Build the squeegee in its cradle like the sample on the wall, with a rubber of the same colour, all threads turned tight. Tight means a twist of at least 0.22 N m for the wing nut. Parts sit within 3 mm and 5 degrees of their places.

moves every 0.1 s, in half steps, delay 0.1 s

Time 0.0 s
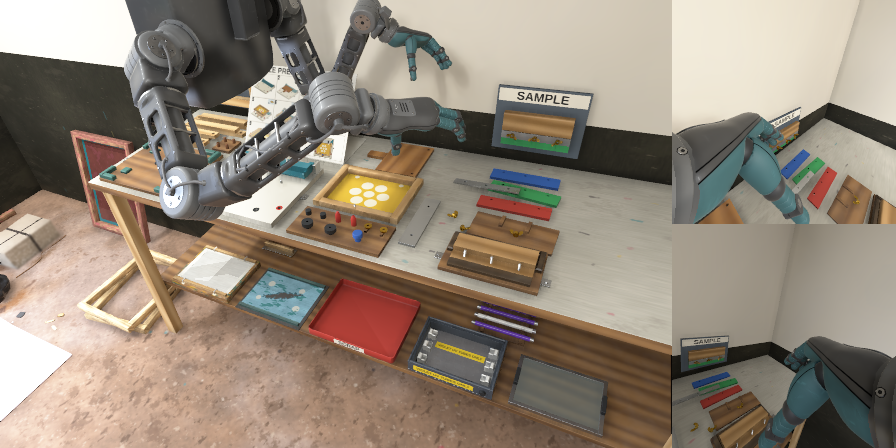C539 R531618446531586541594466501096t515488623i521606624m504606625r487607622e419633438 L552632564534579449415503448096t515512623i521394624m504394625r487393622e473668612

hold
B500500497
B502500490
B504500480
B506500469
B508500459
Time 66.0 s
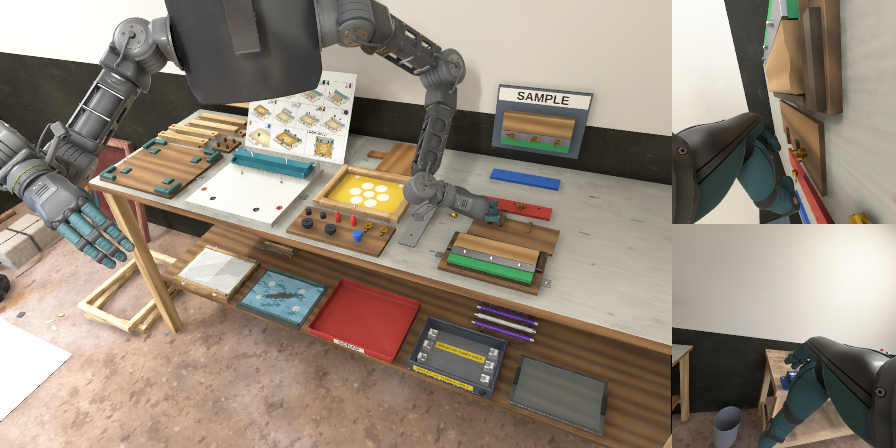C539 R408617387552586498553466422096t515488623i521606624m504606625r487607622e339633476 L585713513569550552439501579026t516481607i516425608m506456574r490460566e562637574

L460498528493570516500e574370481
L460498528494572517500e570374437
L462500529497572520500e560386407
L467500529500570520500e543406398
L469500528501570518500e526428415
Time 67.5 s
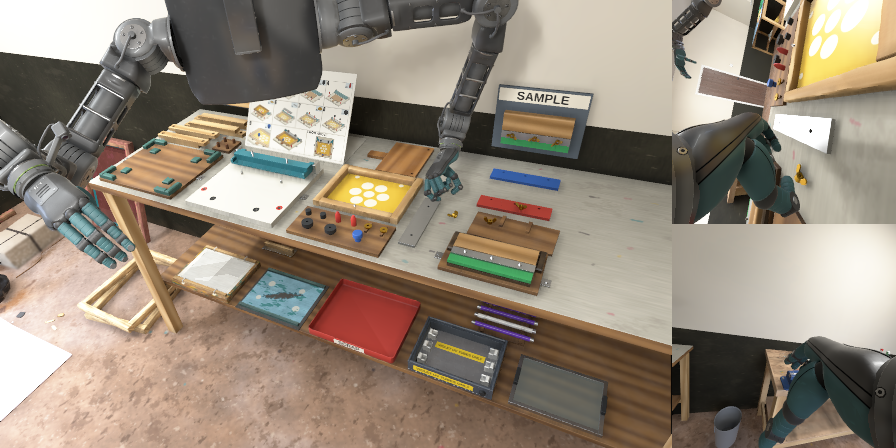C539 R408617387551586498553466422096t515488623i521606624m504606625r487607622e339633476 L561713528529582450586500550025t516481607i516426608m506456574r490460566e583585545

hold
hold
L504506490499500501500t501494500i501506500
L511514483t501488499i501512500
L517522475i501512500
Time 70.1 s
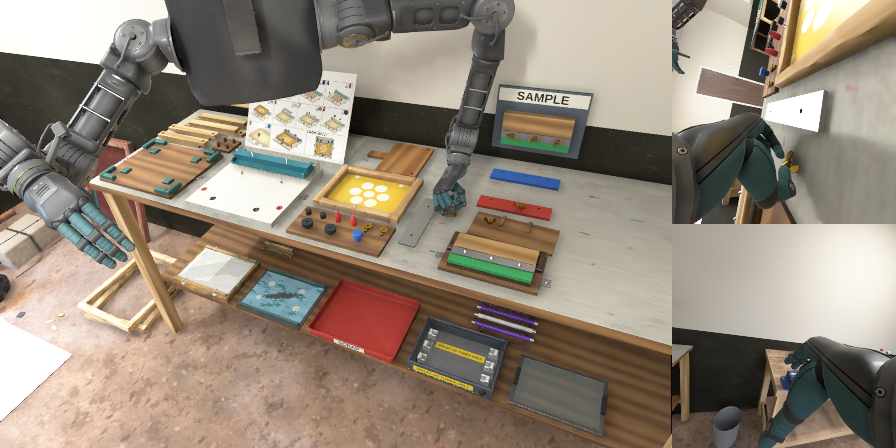C539 R408617387551586498553466422096t515488623i521606624m504606625r487607622e339633475 L565721521529582450586500550008t517470605i518438607m506456569r490460562e583592551

Li499493500m500500503r500500503
Lt500503500
Lm500500502r500500501
Lr500500501
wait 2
L499504504500504500500
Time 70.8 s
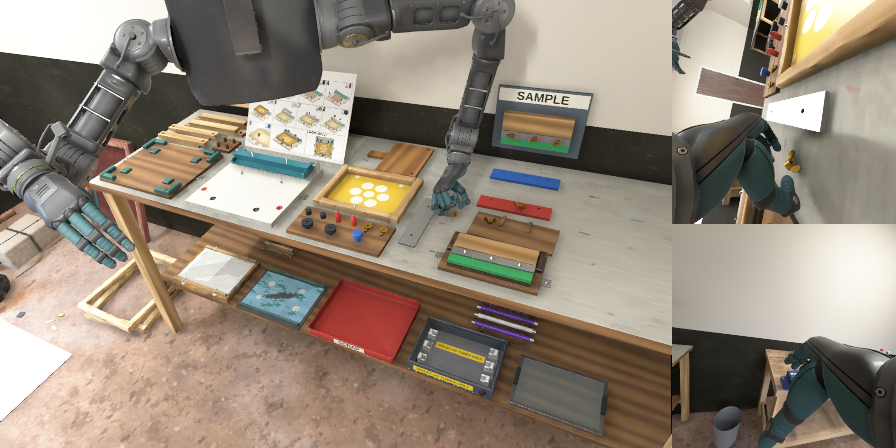C539 R408617387551586498553466422096t515488623i521606624m504606625r487607622e339633475 L565721521529582450586500550025t517481606i516425607m506457574r490460566e583591550

L497510508
L497516508500504500500
L497518506
L499514501
L500506500
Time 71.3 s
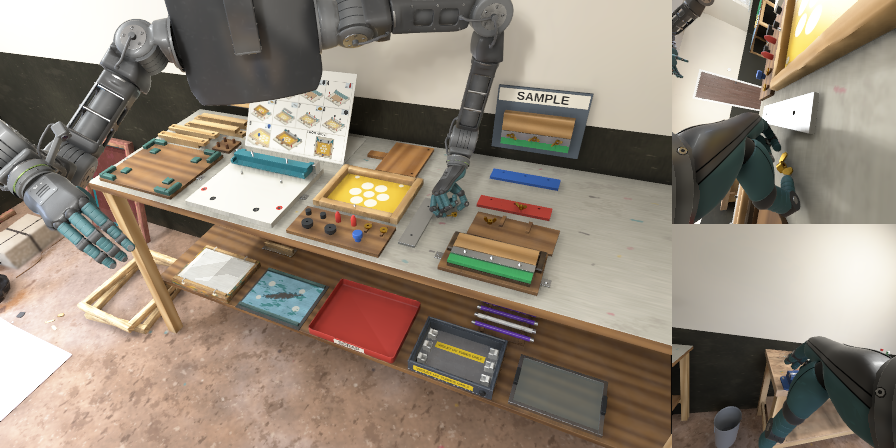C539 R408617387551586498553466422096t515488623i521606624m504606625r487607622e339633475 L565724522527582449588500548025t517481606i516425607m506457574r490460566e583594552

hold
hold
Lt500496500i501505500
hold
hold
Li500505500
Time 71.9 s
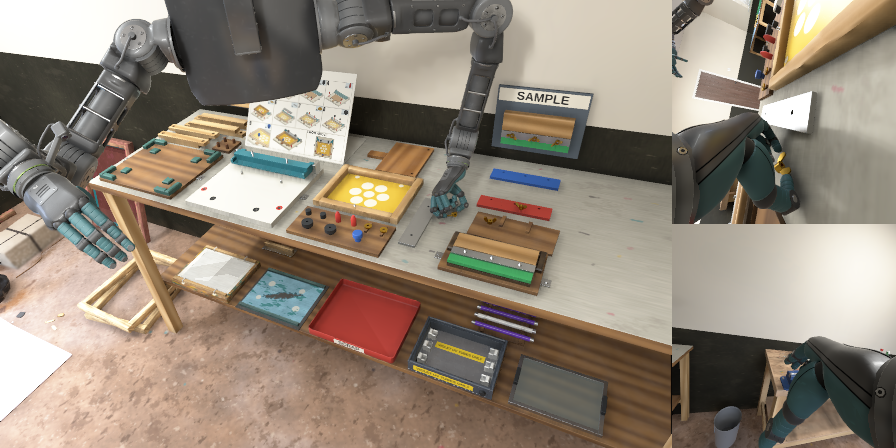C539 R408617387551586498553466422096t515488623i521606624m504606625r487607622e339633475 L565724522527582450588500548023t517480606i517428607m506457574r490460566e583594553

Lt500499500
Lt499503500i500505500
Lt500501500i500501500
Lt500497500i500502499m500500499r500500498
Lt501497500i500500499m500500497r500500497
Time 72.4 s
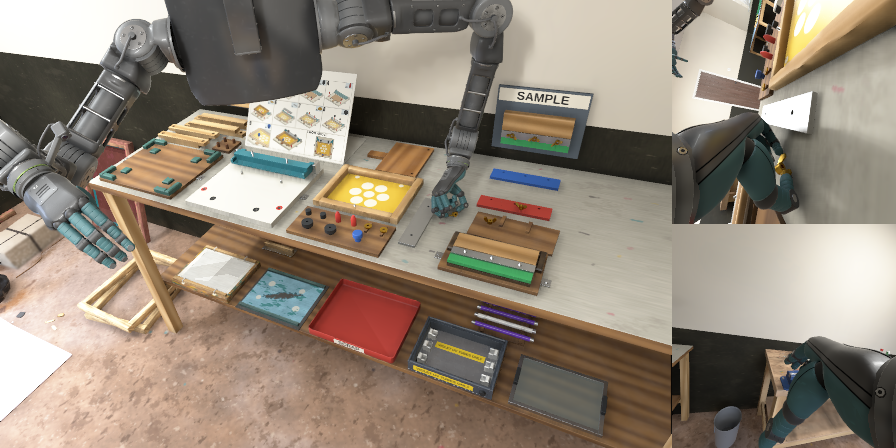C539 R408617387551586498553466422096t515488623i521606624m504606625r487607622e339633475 L565724522527582449588500548019t516479606i517434608m506457574r490460566e583594553

Lt500497500i500502500
Li500502499m500500497r500500497
Li500503499m500500497
Lm500500497r500499497
Lt501497499i501504499m500500497
L499500499m500500497r500499498
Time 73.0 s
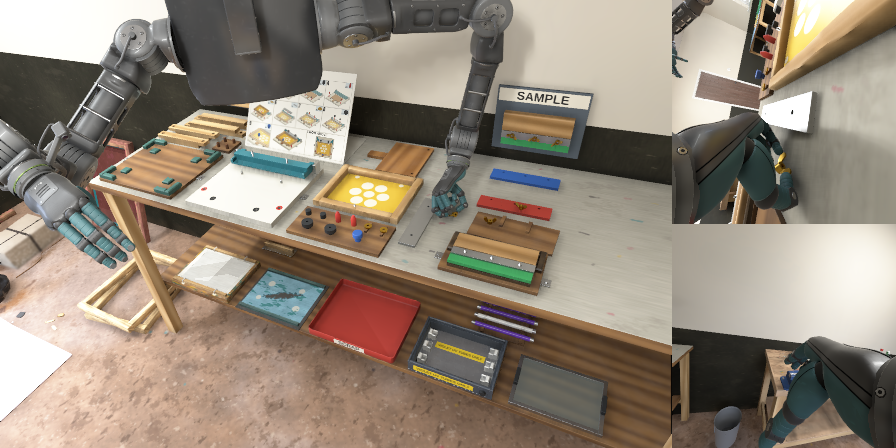C539 R408618387552586498553466422096t515488623i521606624m504606625r487607622e339633476 L565724523527582450588500548017t516477607i517433607m506456569r490459561e583594553

L499498499m500499498r500499498
L499496499
L500490500
L501466501t500496498i501507498m500500499r500500499
L501444501
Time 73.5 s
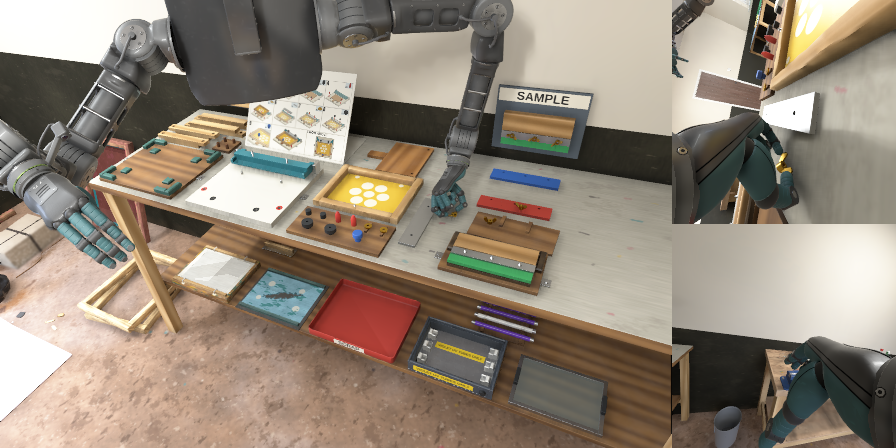C539 R408618387551586498553466422096t515488623i521606624m504606625r487607622e339633476 L565723522527582449588500548017t517476607i518433608m506456566r490458559e583593552

L500454500m500500498r500499498
L500480500
hold
hold
hold
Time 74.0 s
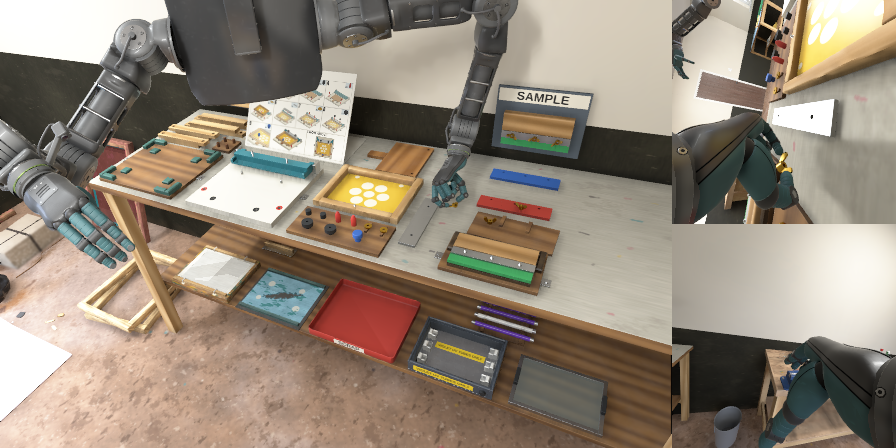C539 R408618387551586498553466422096t515488623i521606624m504606625r487607622e339633475 L565715523527582450588500548017t517476607i518433608m506456564r490457557e583586546

L500472500i501506497m500499499r500500499
L499448501
L501454499
L500482500
hold
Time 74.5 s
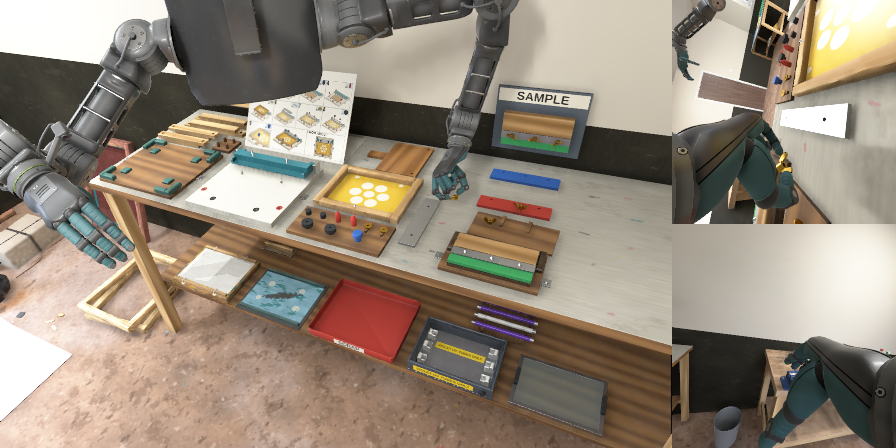C539 R408617387552586498553466422096t515488623i521606624m504606625r487607622e339633476 L565708522527582450588500548017t517475607i517433608m506455563r490457556e582579540

hold
L501500499
hold
L503500497499500499500
L516498485492498489500
L531498469485498476500
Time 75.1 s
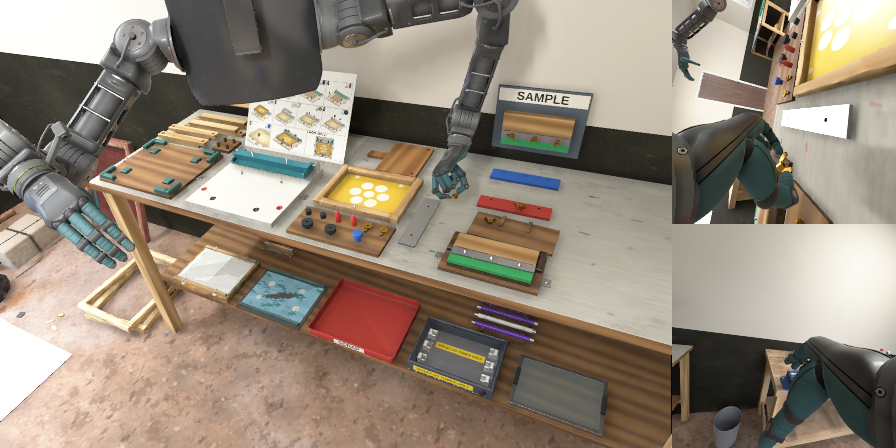C539 R408617387551586498553466422096t515488623i521606624m504606625r487607622e339633475 L565708522527582449588500548017t517475607i517433608m506455563r490457556e582579540

L551494455475496460500
L565492450472494449500
L574488452474490442500
L577484458478488438500
L577482467482486436500
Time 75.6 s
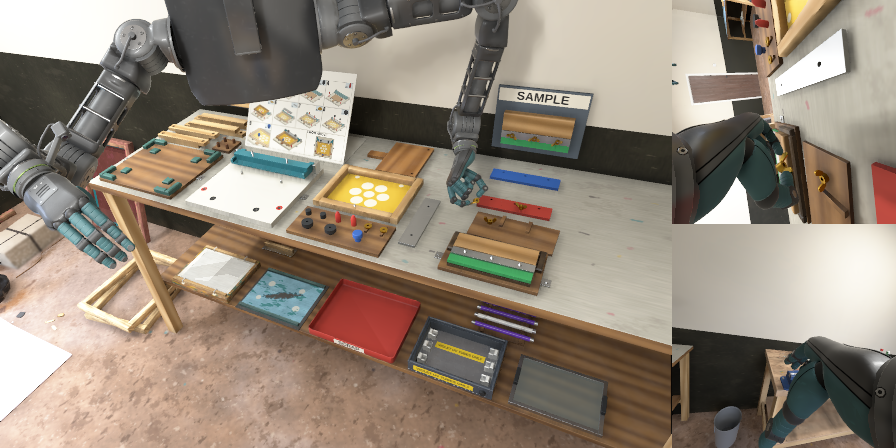C539 R408617387551586498553466422096t515488623i521606624m504606625r487607622e339633475 L579705511554556437582480553017t517475607i517433608m506455563r490457556e583582545

L575480474489486435500t499496498
L572480485496484436500
L568480492502482436500
L565482500509480438500
L561484505515478441500
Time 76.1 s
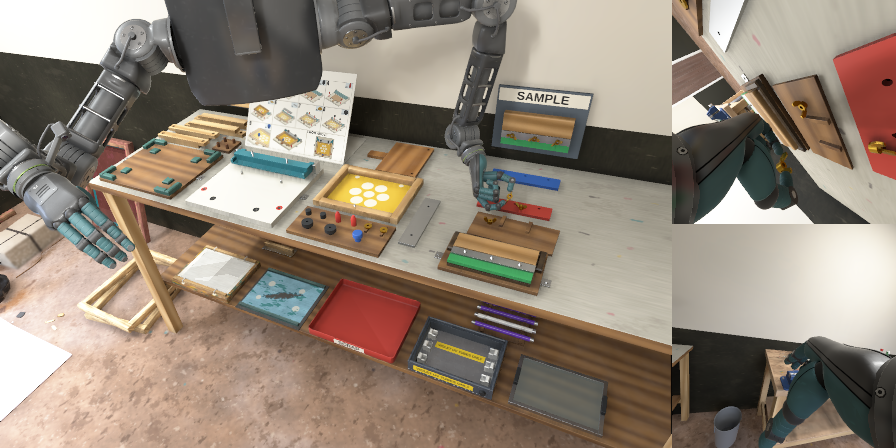C539 R408617387551586498553466422096t515488623i521606624m504606625r487607622e339633475 L599699506581513443554446565017t516475607i517433608m506455563r490457556e583587549

L556484512520476444500
L549486516524474445500
L544488522533474448500
L538492524537474452500
L532494527541474456500
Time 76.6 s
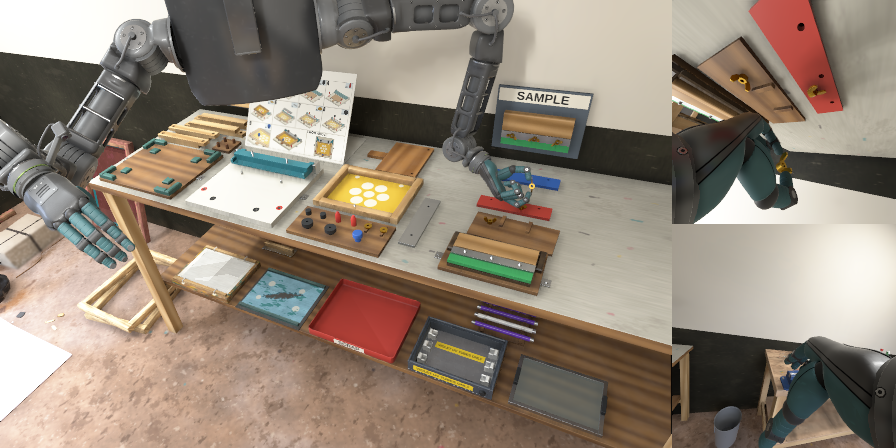C539 R408618387551586498553466422096t515488623i521606624m504606625r487607622e339633475 L613693510589479460507418557017t516475607i517433608m506455563r490457556e583594553

L525498531546472461500
L518502530551472466500
L514506531557472472500
L505508531560472478500
L500512531561472485500
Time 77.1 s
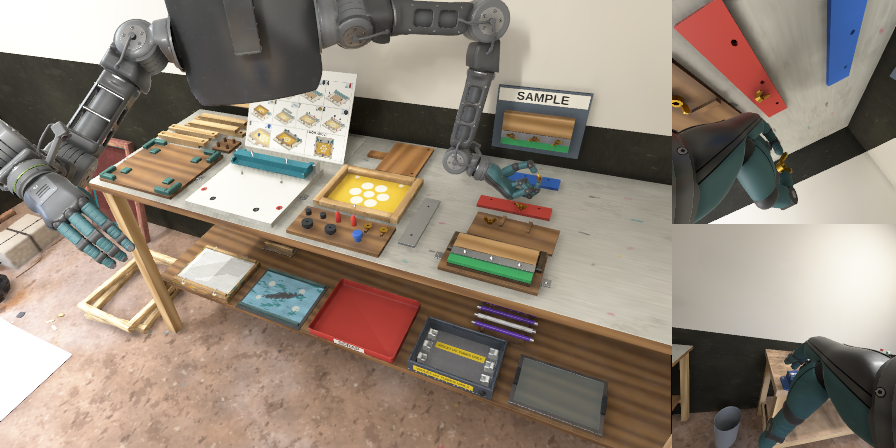C539 R408617387551586498553466422096t515488623i521606624m504606625r487607622e339633475 L619693518588465468469406516017t516475607i517433608m506455563r490457556e582601556

L494516528564474491500e491534514
L491518528565474498500e490534515
L484522527566476505500e490534510
L479524524566478510500
L476524521565480515500
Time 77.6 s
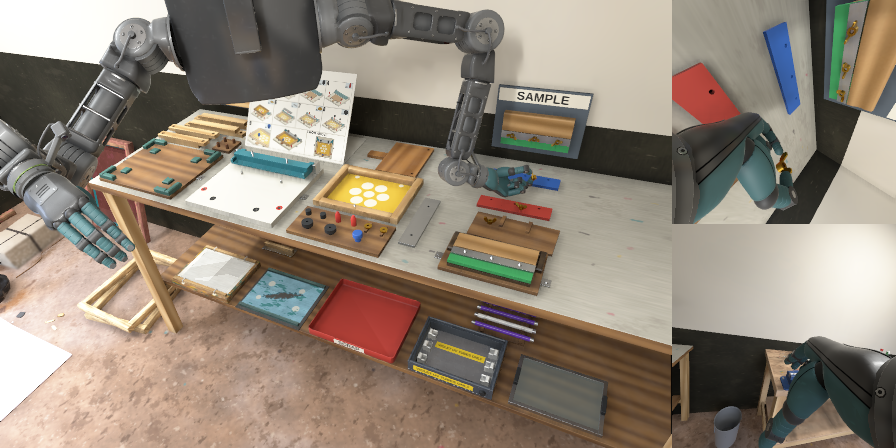C539 R408617387551586498553466422096t515488623i521606624m504606625r487607622e339633476 L618697525593476472466416458017t516475607i517433608m506455563r490457556e580609558

L473526521565482520500
L467528518563484525500
L463530514562486529500
L459530512559488534500
L456530512558488539500
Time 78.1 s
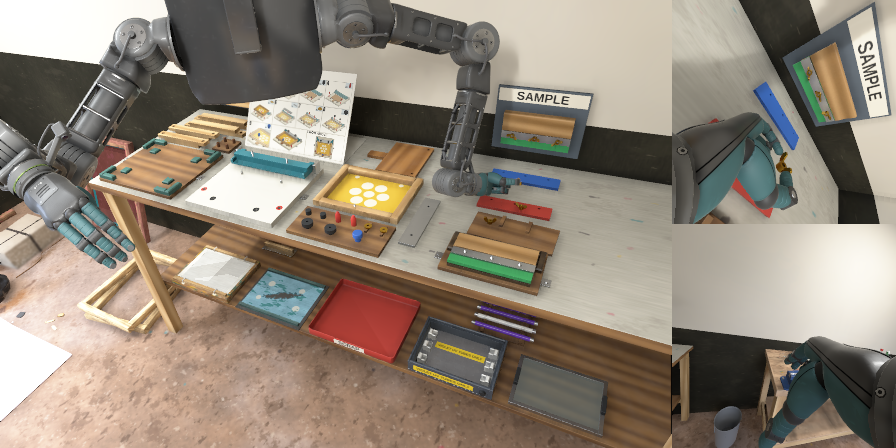C539 R408618387551586498553466422096t515488623i521606624m504606625r487607622e339633476 L610705531598508482488449415017t516475607i517433608m506455563r490457556e578617558

L453528510556490543500
L450526507552492544500
L456522504542494540500
L467518504531496531500
L482518501517498517500
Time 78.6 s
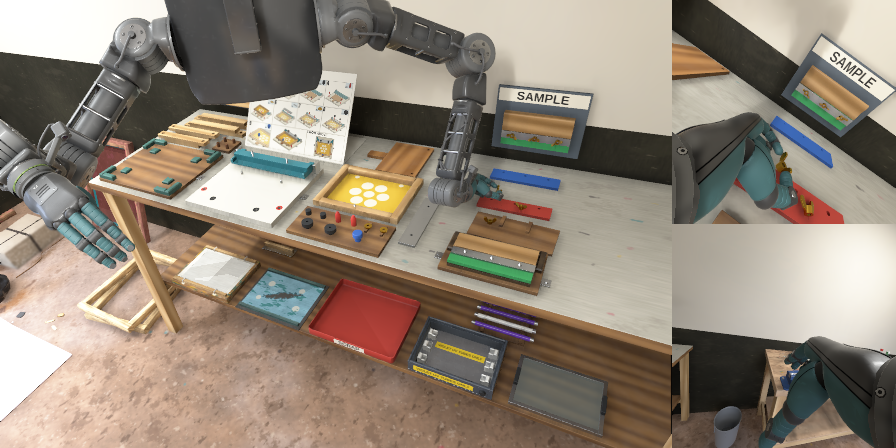C539 R408617387551586498553466422096t515488623i521606624m504606625r487607622e339633476 L599713534590544500506489401017t516475607i517433608m506455563r490457556e575623557

L493520501
L497522500501500501500
L500520500
L501512499
hold
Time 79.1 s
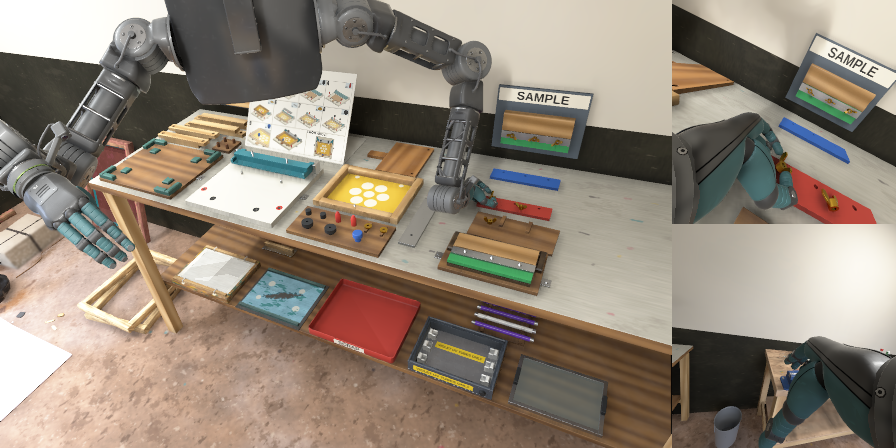C539 R408617387551586498553466422096t515488623i521606624m504606625r487607622e339633476 L595719534584553507508501400017t516475607i517433608m506455563r490457556e573627556

hold
L500500500
hold
Lt500498499i500503499
Lt501500500i500501500
Lt500502500i500498500
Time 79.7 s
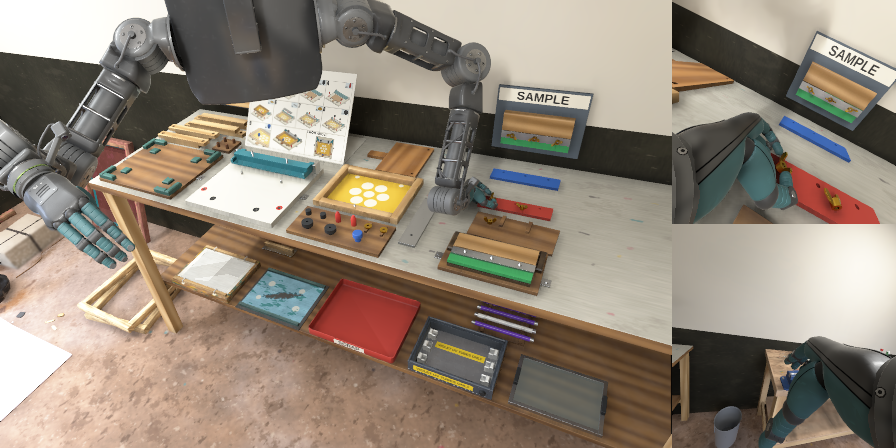C539 R408617387551586498553466422096t515488623i521606624m504606625r487607622e339633476 L595720534584553507508500400017t516475607i517433608m506455563r490457556e573628556

Lt499505500i500495500
Lt499507500i499492499m500501503r500501502
Lt500504500m500501506r500502506
Lr500502508
Lm500500506r500502506
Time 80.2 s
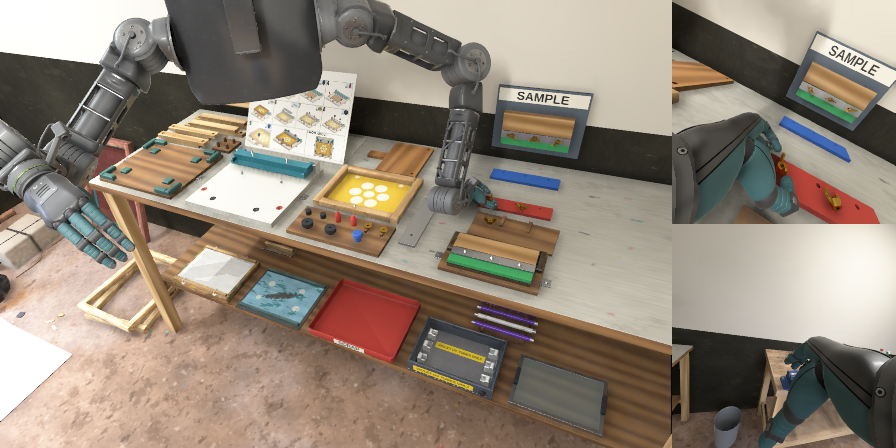C539 R408617387551586498553466422096t515488623i521606624m504606625r487607622e339633476 L595720534584553507508500400026t516481607i517426608m506456566r490458558e573628556

Li500501500m500501505r500501505
Li500501500m500501505r500500502
Lr500500503
L501500501
L501496501r500500503
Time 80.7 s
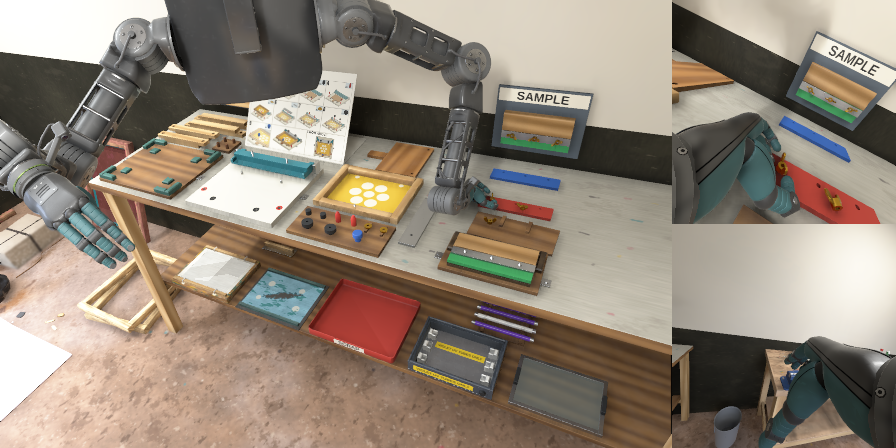C539 R408617387551586498553466422096t515488623i521606624m504606625r487607622e339633476 L595719534584553507508500400025t516481607i516425607m506457574r490460565e573628556

L500492500
L500482500r500500501
L501470501500504500500r500500499
L508468503500520503500
L517476503500544508500
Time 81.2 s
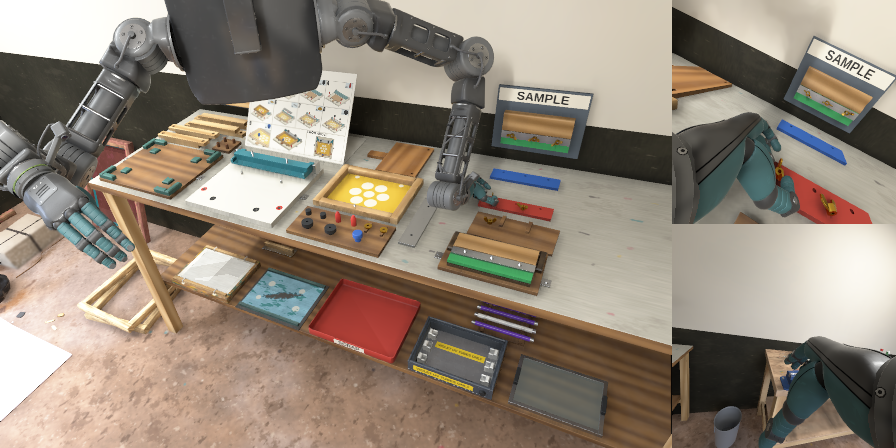C539 R408617387551586498553466422096t515488623i521606624m504606625r487607622e339633476 L595715534584553505506500400025t516481607i516425607m506457574r490460567e575624556

L523488506501562513500
L525494506503568514500
L527496504506570514500
L528496503507570513500
L530496504508570511500
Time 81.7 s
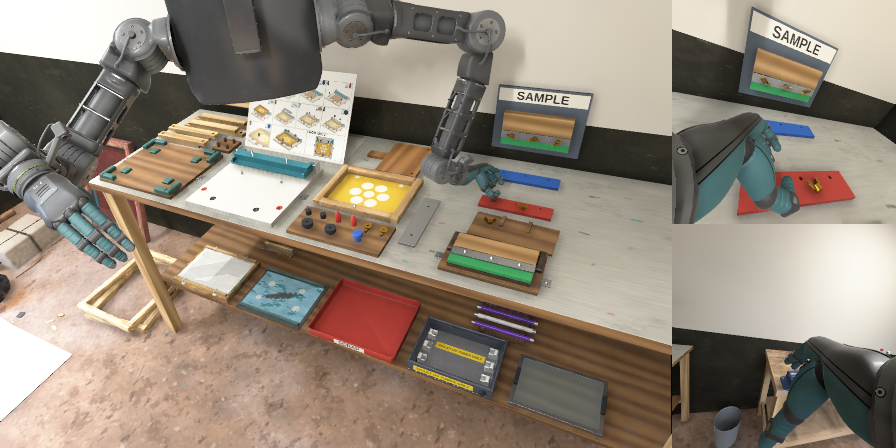C539 R408617387552586498553466422096t515488623i521606624m504606625r487607622e339633476 L601713533569563464453500412025t516481607i516426607m506457574r490460566e580608557

L530498504508570511500
L530496502511570511500
L531496500513568510500
L531496497513568507500
L533498496513570504500
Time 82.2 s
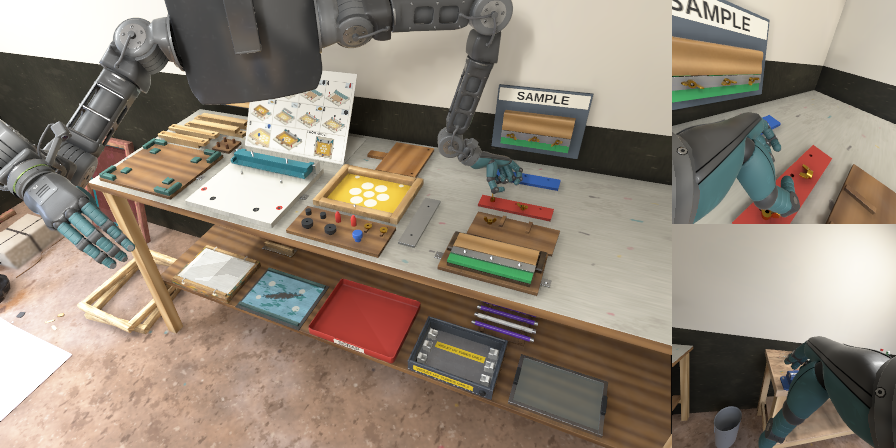C539 R408617387552586498553466422096t515488623i521606624m504606625r487607622e339633476 L607712533532573439411500454025t516481607i516426607m506457574r490460566e583593554

L530496496514570503500
L531496495514570503500
L528496495513562502500
L523498495510552499500
L511498497507534499500
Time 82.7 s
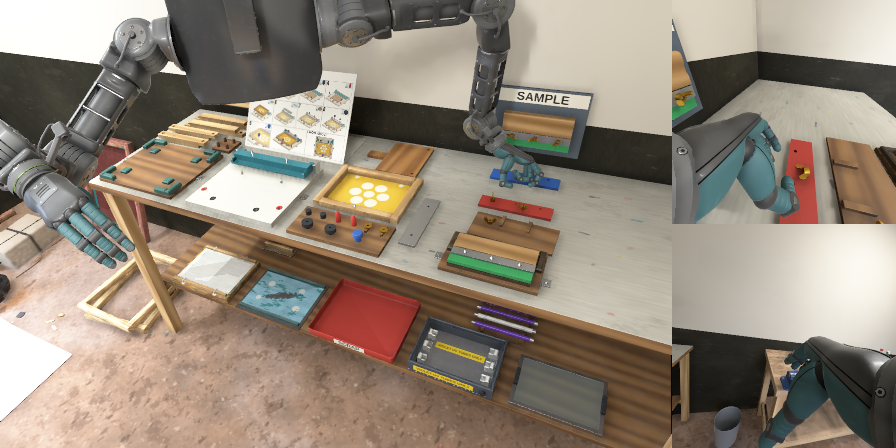C539 R408617387552586498553466422096t515488623i521606624m504606625r487607622e339633476 L614712532494580441401500511025t516481607i516426607m506457574r490460566e583588552

L504500499503516500500
hold
hold
hold
L497504489t501488499i501512500
L497510477
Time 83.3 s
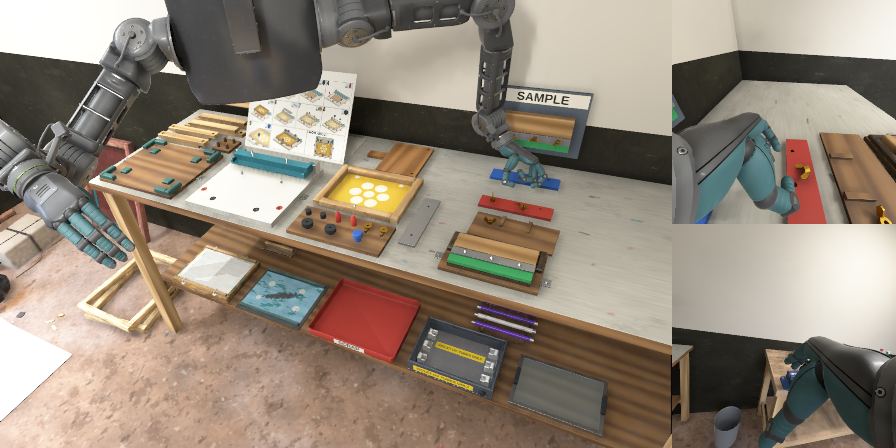C539 R408617387551586498553466422096t515488623i521606624m504606625r487607622e339633476 L614712532487582444402500521025t516481607i516426607m506457574r490460566e583588552

L496516465i501512500
L495520460501502499500t501494500i501505500
L495524463i500503500
L497526475t500499501i500501500
L499522487t500503499i501506498m500500499r500500499
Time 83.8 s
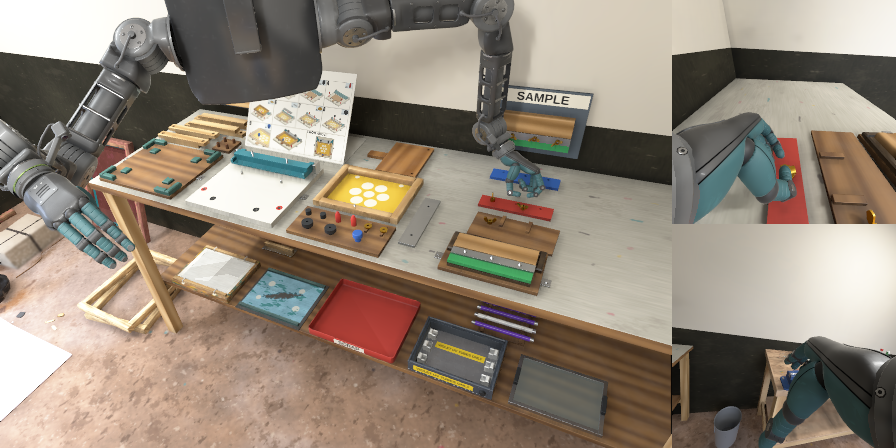C539 R408617387551586498553466422096t515488623i521606624m504606625r487607622e339633476 L613716524487582444402500522005t518468606i518439608m506457574r490460566e583591553

L499516496t500502500i500501500m499500500
L500512500t500498499i500503499
L500510500t501491497i501506497m500500498r500500498
L500508500t500499500i500500499m500500501r500500501
L500508500t500500501i500497501r500500501
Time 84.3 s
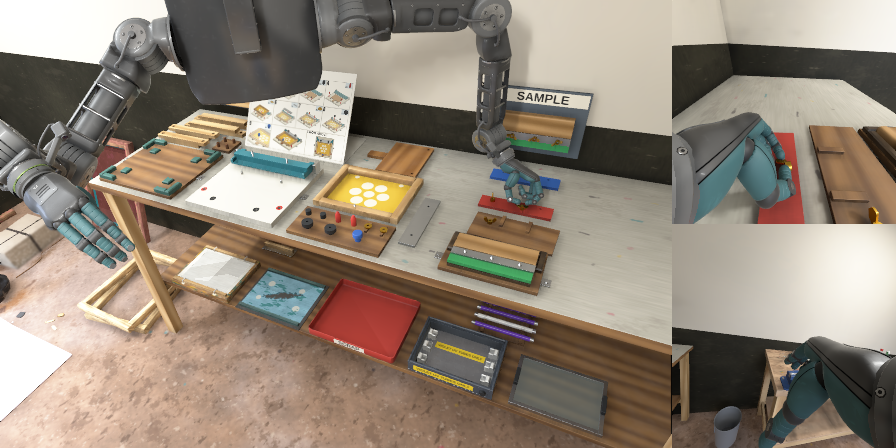C539 R408617387551586498553466422096t515488623i521606624m504606625r487607622e339633476 L613720523487582444403500522001t518466606i519443607m506457573r490460565e582595555

hold
L500502500
Li499497502
Lt499502502
hold
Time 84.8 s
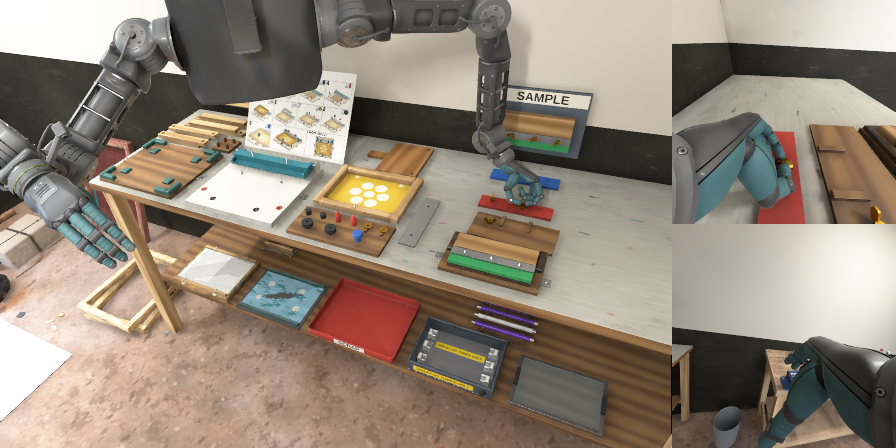C539 R408618387552586498553466422096t515488623i521606624m504606625r487607622e339633476 L613721523487582444402500522001t518465605i519441607m506457575r490460566e582596555

Lt498502502
Lt498502502i499499501
Lt498503502
hold
hold
